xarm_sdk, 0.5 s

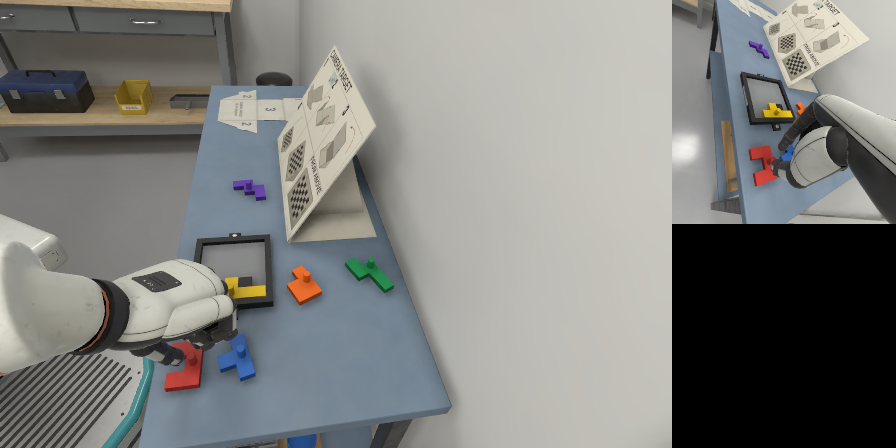R 624 53 867, -1 1 -100, 17 99 1, 6, tips 21 47 177, 22 86 178, 9 62 105, -14 57 94, -31 56 85. Base. Camera 887 -138 1352, -22 71 -67, 93 36 7
arm.set_servo_cartesian([624.4, 52.6, 866.6, 179.7, -0.5, 170.5])
arm.set_gripper_position(39)
arm.move_thumb(21.4, 46.8, 176.5)
arm.move_index(22.5, 86.4, 177.7)
arm.move_middle(8.7, 62.1, 105.3)
arm.move_ring(-13.9, 57.1, 93.8)
arm.move_little(-30.5, 55.6, 85.0)
base.move(0.0, 0.0, 0.0)

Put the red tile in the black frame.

arm.set_servo_cartesian([624.5, 51.7, 851.5, 179.8, -0.5, 170.5])
arm.move_thumb(21.6, 47.4, 176.0)
arm.move_index(22.3, 86.2, 177.7)
arm.move_middle(8.6, 62.2, 105.5)
arm.move_ring(-13.9, 57.0, 94.0)
arm.move_little(-30.2, 55.7, 85.1)
base.move(-0.2, 0.1, 0.0)
